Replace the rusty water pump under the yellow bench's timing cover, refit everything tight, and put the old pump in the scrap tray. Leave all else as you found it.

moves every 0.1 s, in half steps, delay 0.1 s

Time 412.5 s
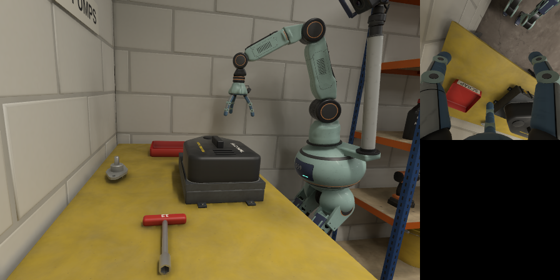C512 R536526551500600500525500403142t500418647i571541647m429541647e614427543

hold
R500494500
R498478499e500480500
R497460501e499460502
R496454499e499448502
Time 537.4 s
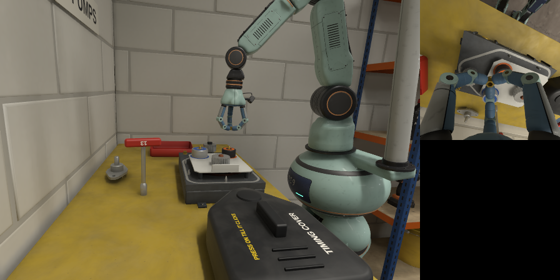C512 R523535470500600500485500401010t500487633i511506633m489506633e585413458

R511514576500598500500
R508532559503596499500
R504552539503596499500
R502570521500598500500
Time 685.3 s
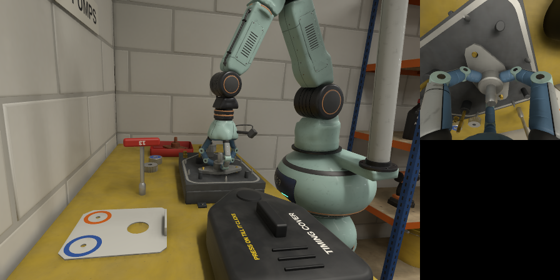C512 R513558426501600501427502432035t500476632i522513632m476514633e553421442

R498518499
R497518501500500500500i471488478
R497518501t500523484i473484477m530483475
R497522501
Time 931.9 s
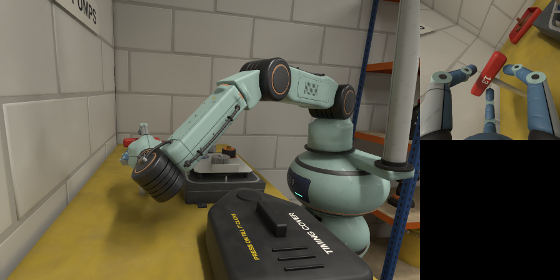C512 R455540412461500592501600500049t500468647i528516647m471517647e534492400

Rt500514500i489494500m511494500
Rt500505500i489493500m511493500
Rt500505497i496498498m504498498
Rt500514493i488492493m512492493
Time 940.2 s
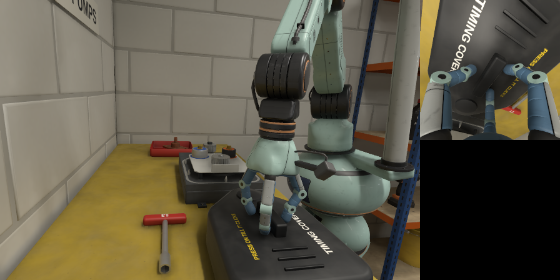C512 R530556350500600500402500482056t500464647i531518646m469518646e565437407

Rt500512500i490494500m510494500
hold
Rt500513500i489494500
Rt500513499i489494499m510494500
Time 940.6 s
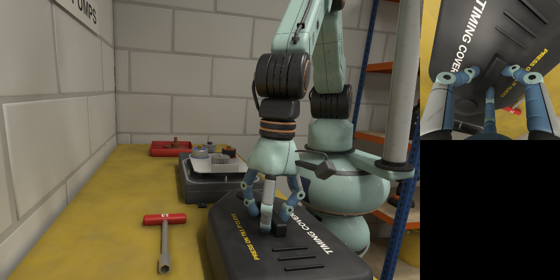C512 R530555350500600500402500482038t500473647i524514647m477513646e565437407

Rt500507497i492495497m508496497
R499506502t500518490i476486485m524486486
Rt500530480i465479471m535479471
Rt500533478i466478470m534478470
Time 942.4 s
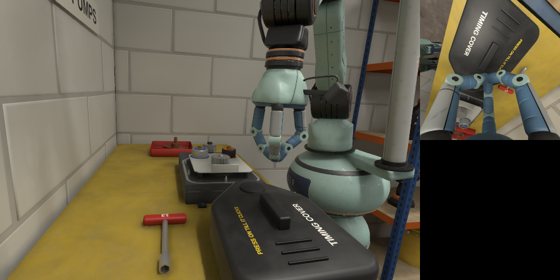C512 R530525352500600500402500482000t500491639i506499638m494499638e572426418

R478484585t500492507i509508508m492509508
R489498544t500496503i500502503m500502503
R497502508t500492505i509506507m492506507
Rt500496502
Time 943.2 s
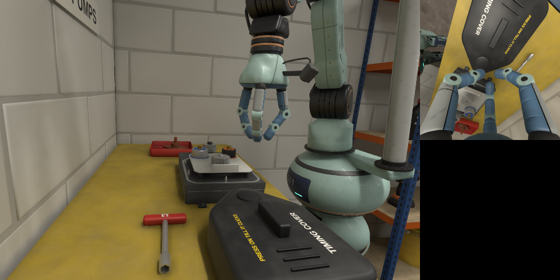C512 R526521366500600500402500482036t500473647i522513646m478512647e574421428

R508532474t500495500
R510540468500498500500
R510548464500498500500
R511550459500498500500
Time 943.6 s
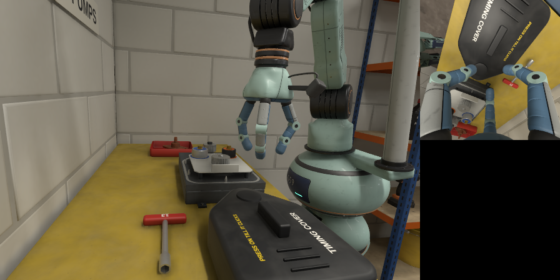C512 R528529360500600500402500481055t500464647i531518646m469518647e572425421

R512548462500498500500
R510542468500498500500
R508532474500498500500
R506524480
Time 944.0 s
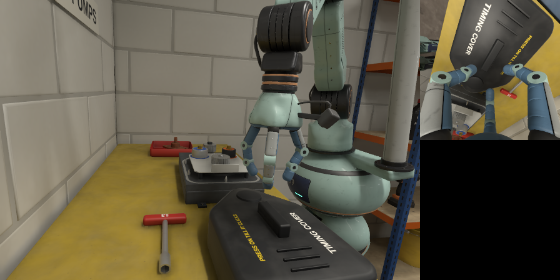C512 R530537353500600501402501479056t500464647i531518646m469518647e570429415

R503516488
hold
hold
R500500500
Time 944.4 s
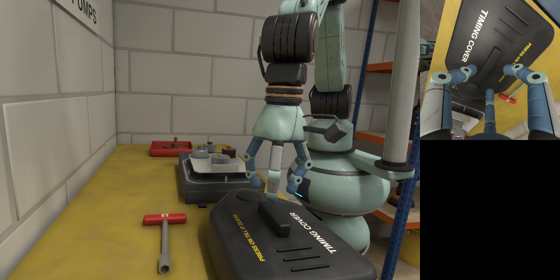C512 R531541350500600501402500479056t500464647i531518646m469518647e569432412

hold
R500506500
R500524500
R498542499
R498548499
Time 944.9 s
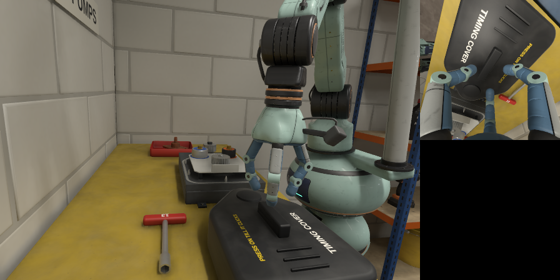C512 R531545350500600501402501479056t500464647i531518646m469518647e568434410

R500546500
R502544501
R500534500
R500518500
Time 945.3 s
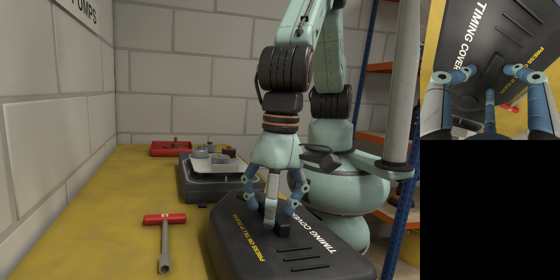C512 R531555350501600501402501479056t500464647i531518646m469518647e565437407

R500504500
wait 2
Rt500508500i494497501m507496501
Rt500512500i490495501m510494501
Rt500513500m510494500
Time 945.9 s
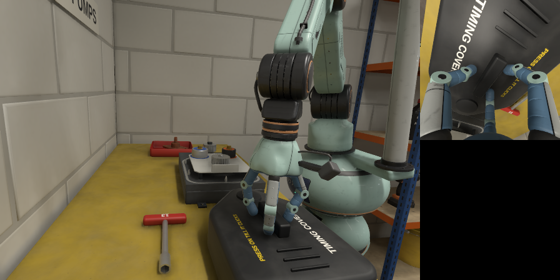C512 R531555350500600501402500479052t500468647i530517647m469517647e565437407

Rt500513500i489494500m512493500
Rt500505500i490494499m513493499
Rt500499499i495496499m511494499
Rt500498499i494495499m501499499
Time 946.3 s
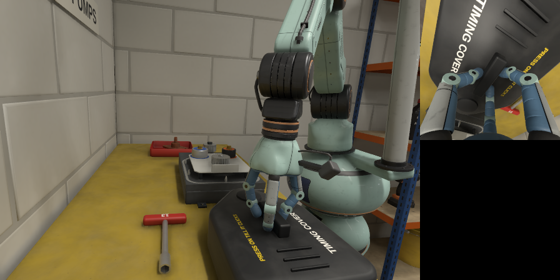C512 R531555350500600501402500479031t500478648i520512648m478513648e565437407

Rt500513495i487492494m514492494
Rt500529487i471483481m529484482
R502506501t500539476i460477465m540477466
Rt500538474i464475465m535475466
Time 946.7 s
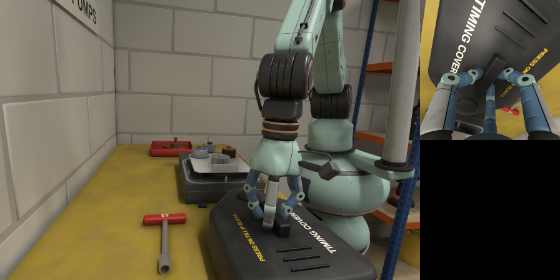C512 R531556350500600501402500479019t500480646i510512644m489512644e565437407

Rt500537475i474473471m525474472
Ri476473473m524473474
R497502501499500502500i477472473m523473474
Rm523472474
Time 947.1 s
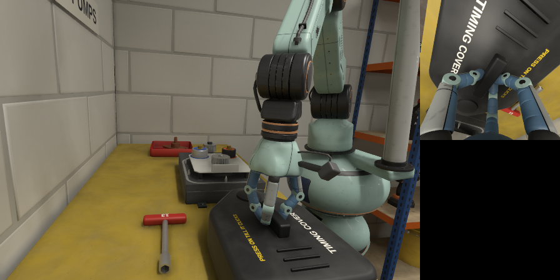C512 R531556350501600501402501479014t500480646i505511642m494511642e565438407

hold
R500498500t500537475i478472474m522472475
R500486500
R501466498i479471475m521471476
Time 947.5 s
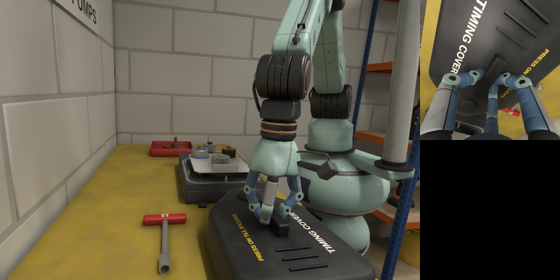C512 R531555350501600501402501479014t500480646i505511642m493511642e565437407

R500444500
R502424501t500538474i481471476m519471477
R500410500
R500404500t500538473i482470476m518471477
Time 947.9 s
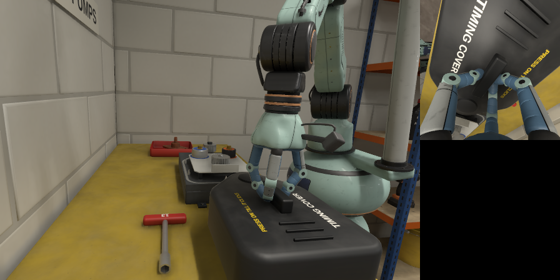C512 R531540350500600500402500479014t500480646i505511642m493511643e569431413

R501400503
R498410518i483470477m517470478
R487436554t500539473i484470478
R477464586m516470479
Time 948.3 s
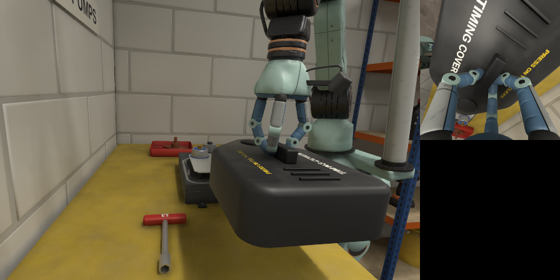C512 R530522353500600500402500479014t500479646i505510642m493510643e573426419

R471482606t500539472i485469478m515470479
R470496611
R471502609502502501500i486469479m514469480
R472502612
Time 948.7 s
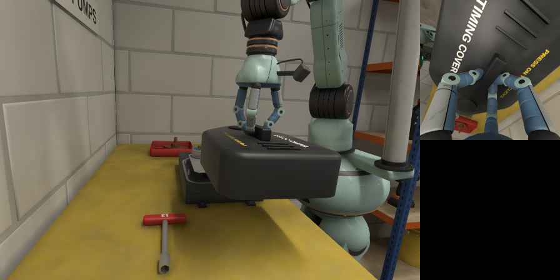C512 R523520379500600500402500479014t500479646i505510642m493510643e577418436

R471500613
R471500613
R472500612501502498500
R472500612
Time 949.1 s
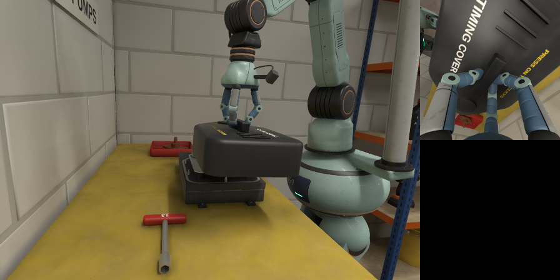C512 R517520403501600499402501480014t500479646i505510642m493510643e580415446

R469500612
R469500612502502501500
R469500612t500540471i487469480
R474500606
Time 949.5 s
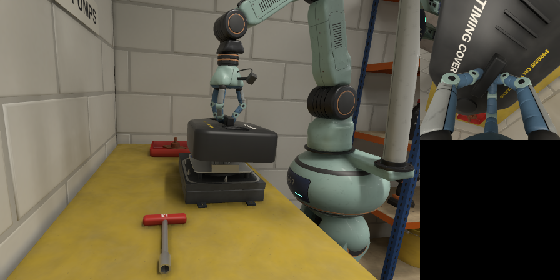C512 R511520428501600499402500481014t500479646i505510642m493510643e582414452

R478500585
R486500556
R491500528
Rt500541470m513470481
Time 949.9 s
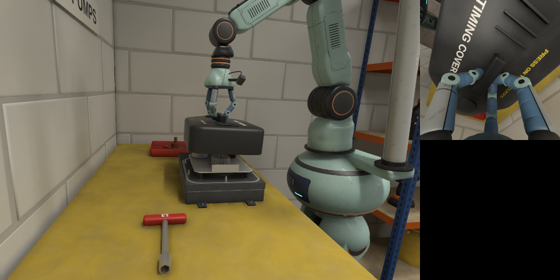C512 R508520441501600499402500481013t500478646i505510642m493510643e582414454

hold
hold
R500516500503500499500
R500534500
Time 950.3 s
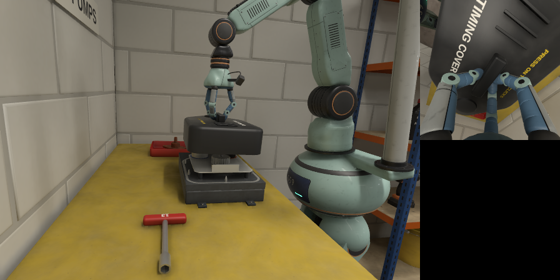C512 R508522441501600501402501481014t500479646i505510642m493510643e581414453

R498548499501498498500
R500554500
R502560501501500498500
R500554500
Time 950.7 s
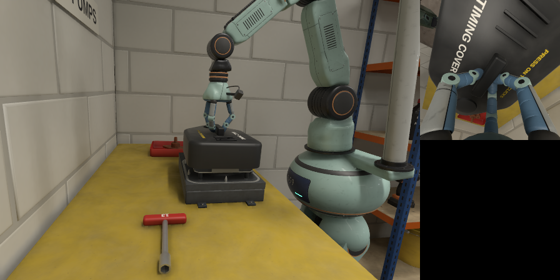C512 R508534441502600501402502481014t500479646i505510643m493510643e573417452

R501538498
R500524500
R500516500
R502514501t500541469i487470481m513470482
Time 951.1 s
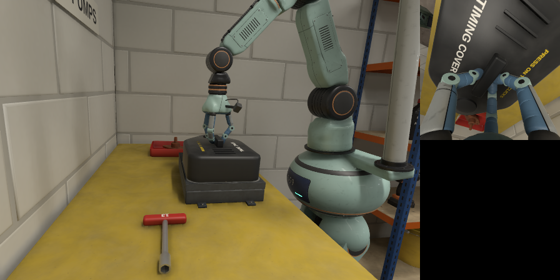C512 R508540441502600502402502481014t500479646i505510643m493510643e569418451

R500516500
R500522500
R500528500t500538476i472477469m529478469
R500530500
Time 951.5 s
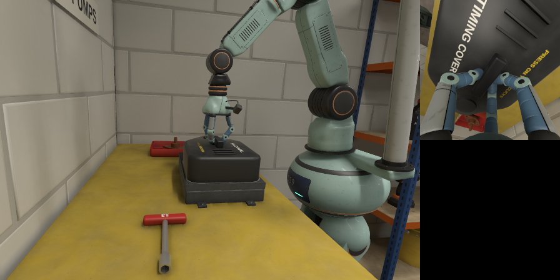C512 R508541441502600502402502481014t500479645i505510642m493510643e568419451

R500530500
R497530501
hold
hold
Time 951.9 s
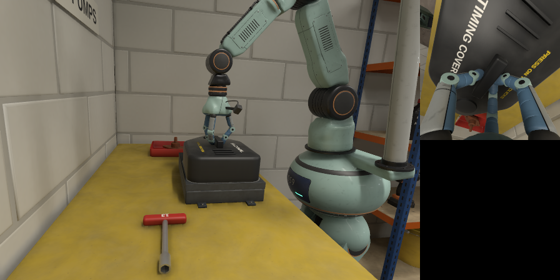C512 R508541441503600502402503481014t500480645i504511642m494511642e568419451

R497520501
R497512501
R497504501
R497498501
R497496501
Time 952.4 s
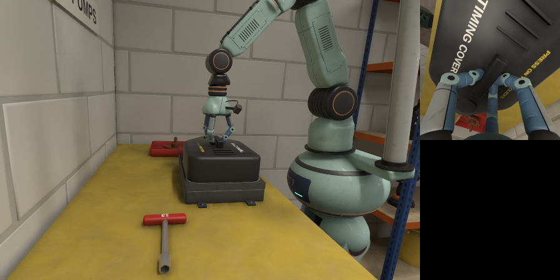C512 R508541441503600502402503481014t500480645i504511642m494511642e569419451

R497494501
hold
R497494501
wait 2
R497496501t500521490i484487487m516487487
R497498501t500501500i499500500m501500500
Rt500498500i502501500m498501500
Rt500496500i503502500m497502500
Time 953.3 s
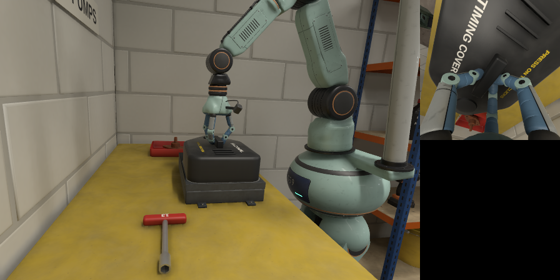C512 R508541441502600502402502481017t500478646i505512643m493512643e569418451

Rt500490499i513505501m488505501
R500498500t500481500i521509503m480508503
R502480501t500484500i522506503m480506503
R502456501t500494500i516503502m485504502
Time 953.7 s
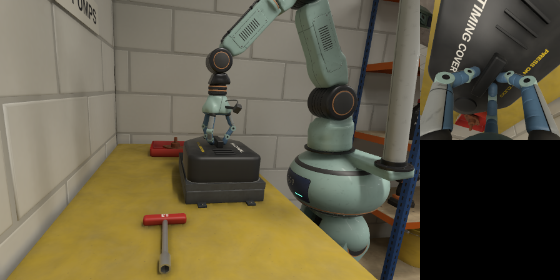C512 R508540441502600502402502481043t500464646i519518645m479517645e570418451

R501434498t500501500i509500501
R501422498i505500501m496500501
R500418500
R500418500m498500500
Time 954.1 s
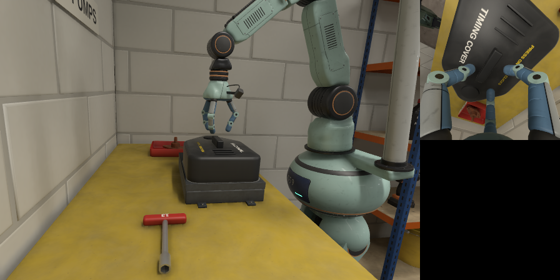C512 R508525441501600502402502481059t500461646i532519646m468519646e580414453

R500430500m499500500
R500446500
R500470500
hold
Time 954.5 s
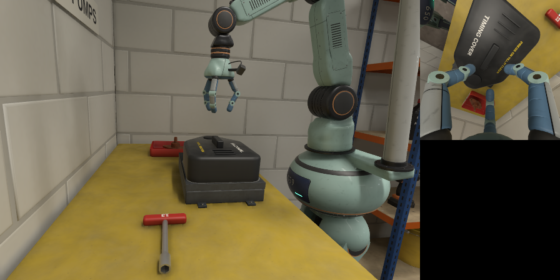C512 R508511441501600502402502481060t500462646i532519647m467519647e585413454

hold
hold
hold
hold
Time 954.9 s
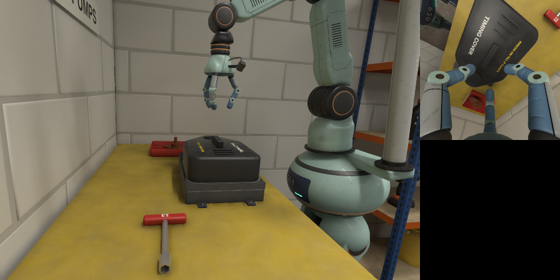C512 R508511441502600502402502481060t500462646i532519647m467519647e585413454

hold
hold
hold
hold
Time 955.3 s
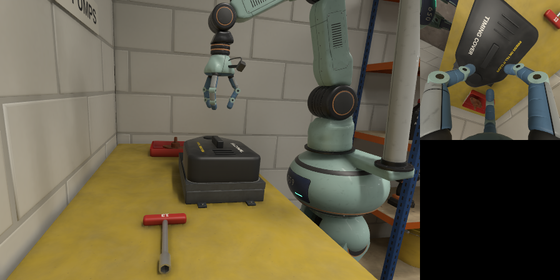C512 R508511441502600502402502481060t500462646i532519647m467519647e585413454

done
